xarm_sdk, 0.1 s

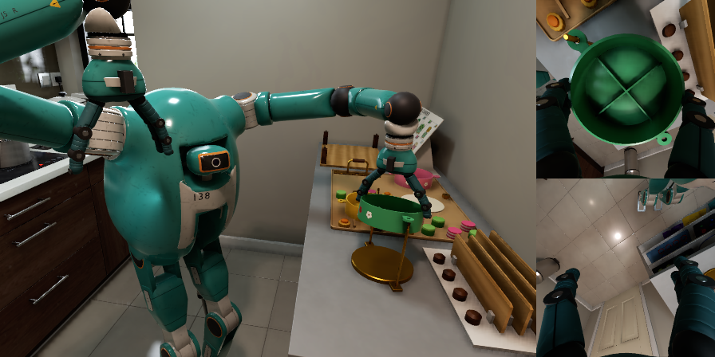R 288 -301 356, 0 0 -100, 0 100 0, 126, tips 0 -75 146, 12 74 147, -12 74 147. L 556 216 178, 3 8 -100, 100 0 3, 126, tips 0 83 141, 12 -78 144, -12 -79 143. Base. Camera 801 -537 519, -61 71 -36, 75 66 3
right.set_servo_cartesian([287.8, -301.2, 356.1, -179.8, -0.2, 180.0])
right.set_gripper_position(850)
right.move_thumb(0.0, -74.9, 145.6)
right.move_index(11.5, 73.6, 146.7)
right.move_middle(-11.5, 73.6, 146.7)
left.set_servo_cartesian([555.6, 216.4, 177.6, 178.3, -4.3, 90.0])
left.set_gripper_position(850)
left.move_thumb(0.0, 83.0, 140.6)
left.move_index(11.5, -78.3, 143.6)
left.move_middle(-11.5, -78.9, 142.9)
base.move(0.0, 0.0, 0.0)

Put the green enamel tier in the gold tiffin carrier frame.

right.set_servo_cartesian([288.5, -300.9, 356.5, -179.8, -0.1, 180.0])
left.set_servo_cartesian([555.6, 216.1, 178.0, 178.7, -4.4, 90.0])
left.move_thumb(0.0, 54.1, 150.3)
left.move_index(11.5, -56.3, 150.3)
left.move_middle(-11.5, -56.2, 149.9)
base.move(-0.1, 0.0, 0.0)
